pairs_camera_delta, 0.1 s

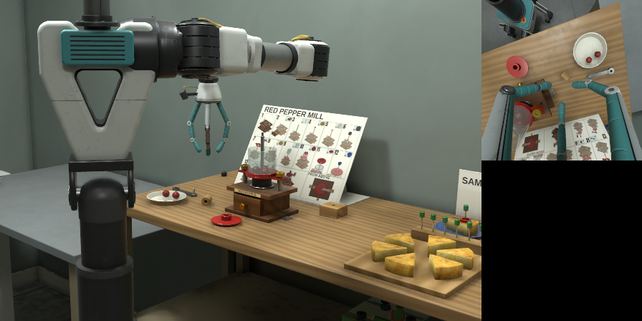R -96 -32 1966, -1 98 21, 0 -21 98, 50, tips 0 -31 199, 27 16 200, -27 16 199. Base. Camera 566, 1 -98 -21

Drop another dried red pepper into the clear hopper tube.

position x=-50 y=+32 z=+34 rotation rx=+0.5 ry=-3.7 rz=-0.8 grip=-1 thumb thumb_x=+0 thumb_y=+0 thumb_z=+0 index index_x=+0 index_y=+0 index_z=+0 middle middle_x=+0 middle_y=+0 middle_z=+0 | base forward=+0 left=+0 turn_left=+0.0
